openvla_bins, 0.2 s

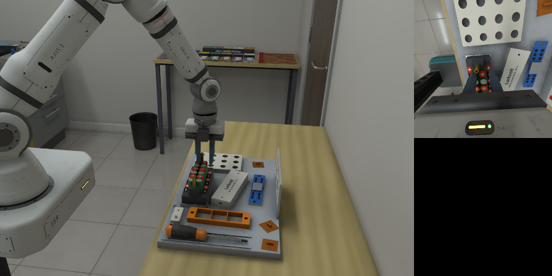R -6 63 1127, -1 91 42, 99 7 -13, 28. Base. Camera 1440, 0 -91 -42

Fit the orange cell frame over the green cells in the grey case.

128 125 126 128 128 128 65 128 128 128
